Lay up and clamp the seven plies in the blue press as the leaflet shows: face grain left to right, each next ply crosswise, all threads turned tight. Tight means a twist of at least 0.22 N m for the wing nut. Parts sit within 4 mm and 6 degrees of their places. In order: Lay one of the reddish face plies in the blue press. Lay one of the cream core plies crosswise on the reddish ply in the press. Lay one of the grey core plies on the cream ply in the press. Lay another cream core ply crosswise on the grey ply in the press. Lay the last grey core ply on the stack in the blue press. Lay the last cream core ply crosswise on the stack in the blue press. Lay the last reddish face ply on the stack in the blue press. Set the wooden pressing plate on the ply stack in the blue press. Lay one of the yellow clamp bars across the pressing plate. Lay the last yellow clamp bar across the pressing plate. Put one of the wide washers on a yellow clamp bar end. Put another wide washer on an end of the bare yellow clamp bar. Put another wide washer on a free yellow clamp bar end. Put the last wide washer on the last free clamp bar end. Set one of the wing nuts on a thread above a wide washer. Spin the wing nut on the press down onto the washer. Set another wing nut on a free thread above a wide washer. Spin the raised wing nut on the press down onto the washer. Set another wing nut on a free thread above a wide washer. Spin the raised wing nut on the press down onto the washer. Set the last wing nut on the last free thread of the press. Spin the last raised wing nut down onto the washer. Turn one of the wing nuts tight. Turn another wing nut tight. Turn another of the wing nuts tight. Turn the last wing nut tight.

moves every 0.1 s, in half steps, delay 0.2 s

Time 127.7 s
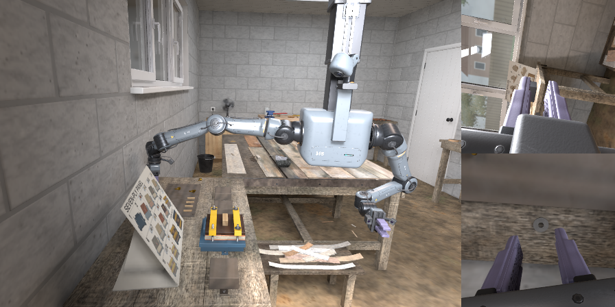C514 R401637598500600500529500404040e483549594 L662643503487501401499600501020e736622601

hold
hold
hold
hold
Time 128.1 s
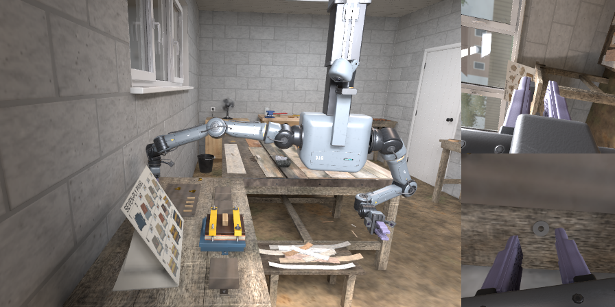C514 R401640598500600500529500404040e483554594 L662646503487501401499600501020e736627601

R500520496
R499536494
R500542496
R501536497
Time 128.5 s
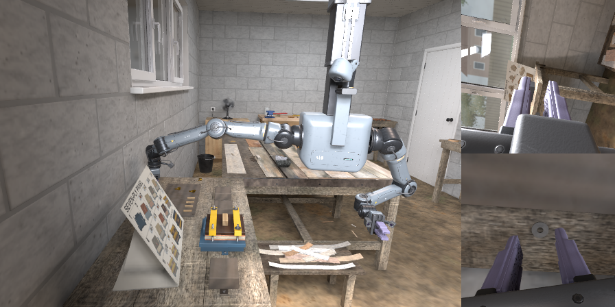C514 R401643598500600500529500404040e483554594 L662646503487501401499600501020e736627601

R499530498
R499524498
R500514500
hold
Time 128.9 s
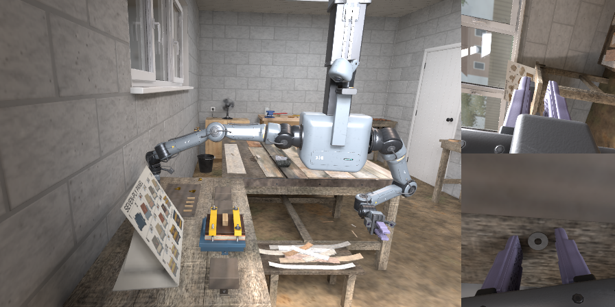C514 R401650597500600500529500404040e482559593 L662646503487501401499600501020e736627601

hold
R500504500500498500460
hold
hold
hold
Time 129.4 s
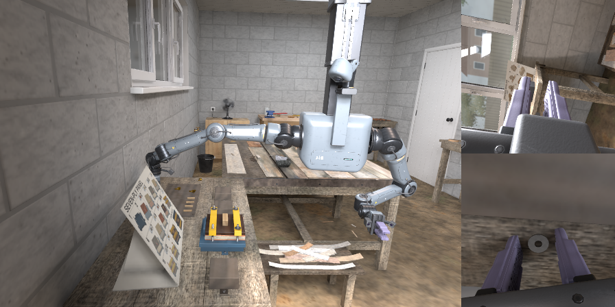C514 R401651597500600500530500404040e482559593 L662646503487501401499600501020e736627601

hold
hold
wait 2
R502486499
R506468494
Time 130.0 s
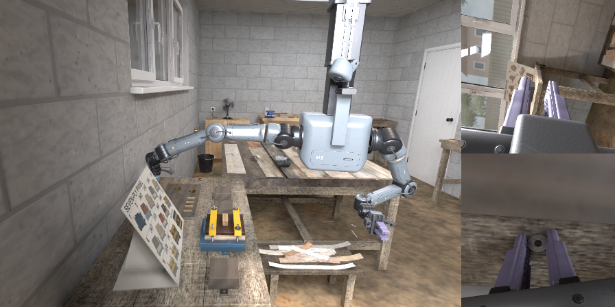C514 R401651597500600500530500405023e482559593 L662646503487501401499600501020e736627601

R518460471500494500500e500464500
R534464449500488500500e503460505
R546470438500484500500e506456519
R550476438502484499500e507454526
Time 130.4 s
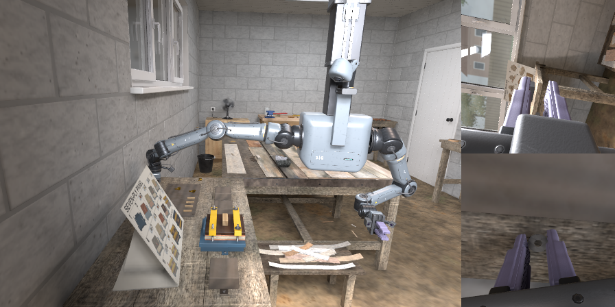C514 R403646595500600500531500405023e483555593 L662646503487501401499600501020e736627601

R549476441502484499500
R553476431501482497500
R564474414499478498500
R571472401500476500500
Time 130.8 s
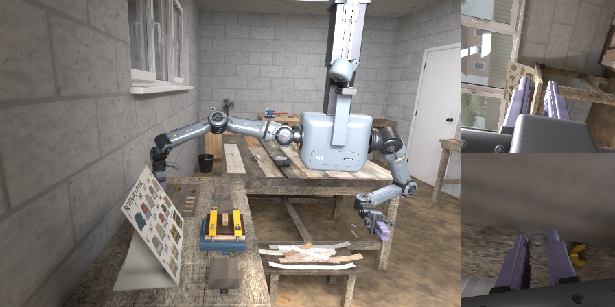C514 R413640581499600500543501409023e484545598 L662646503487501401499600501020e736626601

R573472397500474500500
R573474397499474498500
R572476398499474498500
R572478398499474498500e499494473
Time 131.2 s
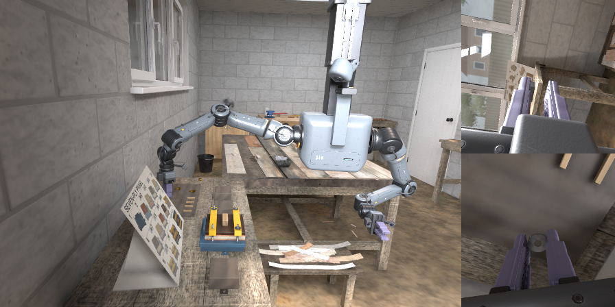C514 R428634561499600501558501419023e486537600 L662646503487501401499600501020e736627601

R573478397499474498500e498496464
R573478397500476500500
R573478397500476500500
R572478398499474498500
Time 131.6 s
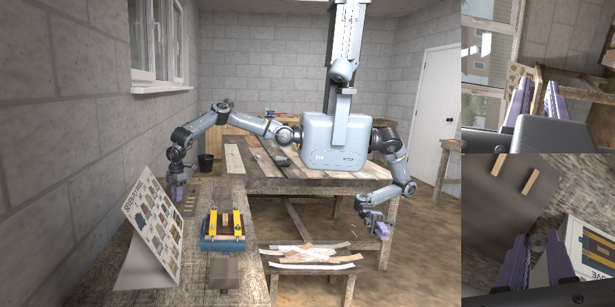C514 R444628538500600500573500432023e486535595 L662646503487501401499600501020e736627601

R571478397499474498500
R574480395499474498500
R575482396500474500500
R575484396498474501500
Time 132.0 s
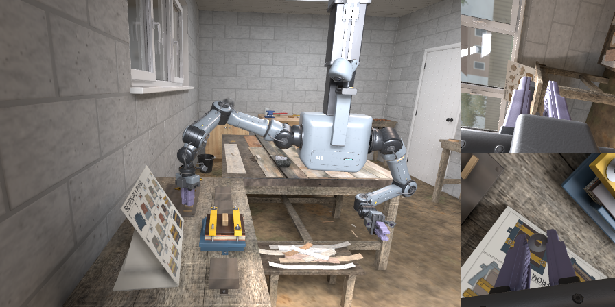C514 R459624516500600501585501447023e488532581 L662646503487501401499600501020e736627601

R573486397497474499500
R571490401499476498500
R566494408499478498500
R549504432499482498500
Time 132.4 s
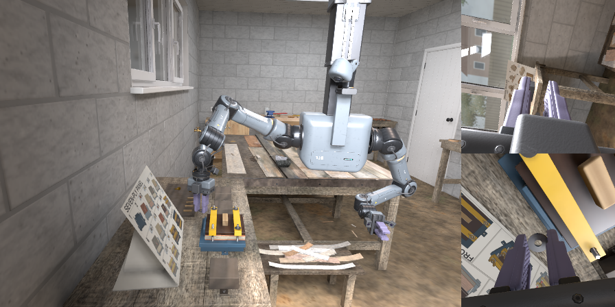C514 R476620494499600500594501465023e495525562 L662646503487501401499600501020e736627601

R525516463500490500500
R508518486
R501510497
hold
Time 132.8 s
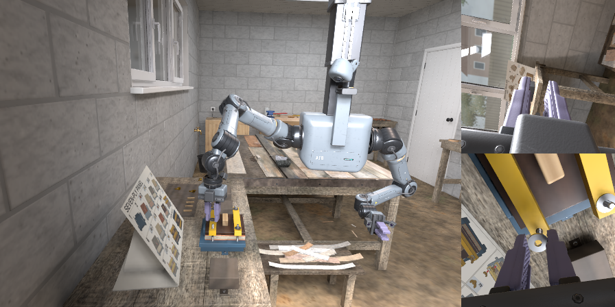C514 R487621478500600501597500477023e503524548 L662646502487501401499600501020e736627601

hold
hold
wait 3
R500502500
R499504503
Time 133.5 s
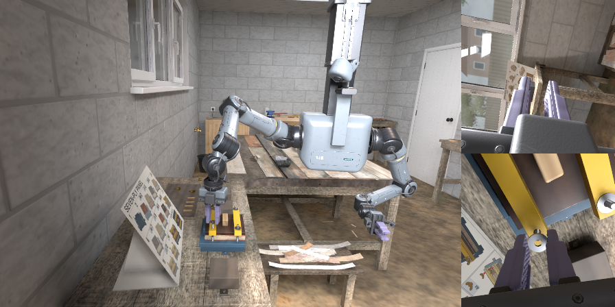C514 R487622478500600500597500477023e503525547 L662646503487501401499600501020e736627601

R499508503
R500510500
R500512500
R500512500
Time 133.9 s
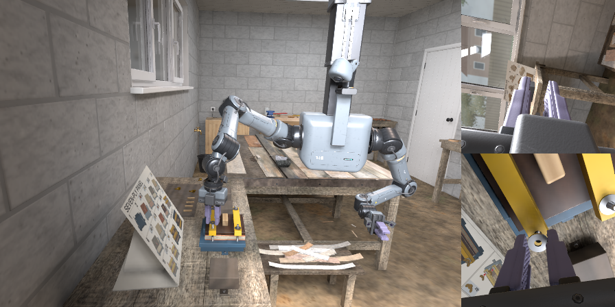C514 R487624478500600500597500477023e502525547 L662646503487501401499600501020e736627601

R500512500
R500512500
R500510500
R500510500
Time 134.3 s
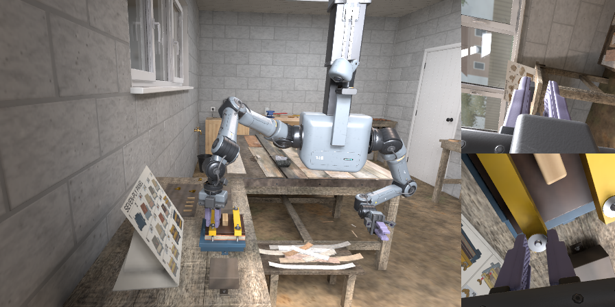C514 R487626478500600500597500477023e502527547 L662646503487501401499600501020e736627601

R500510500
hold
R500502500
hold
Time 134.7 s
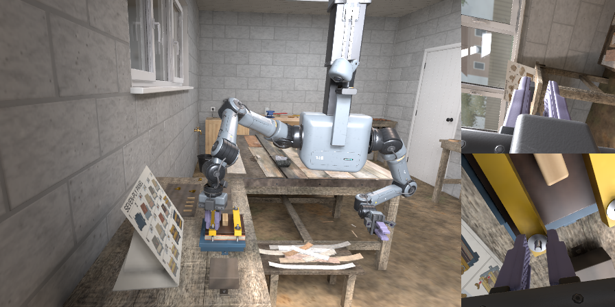C514 R487628478500600500597500477023e502528546 L662646503487501401499600501020e736627601

hold
R500500500500500500511
hold
hold
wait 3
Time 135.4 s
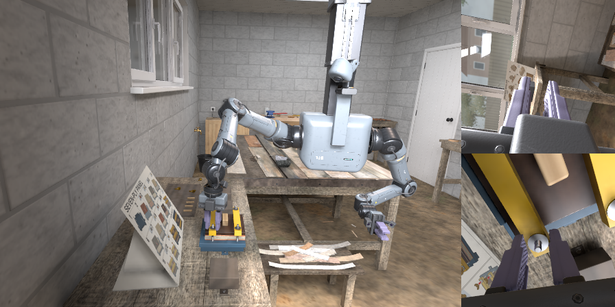C514 R487628478500600500597500477034e502528546 L662646503487501401499600501020e736627601

R500490500
R500468500
R495454519498496501520
R484454550494490501500
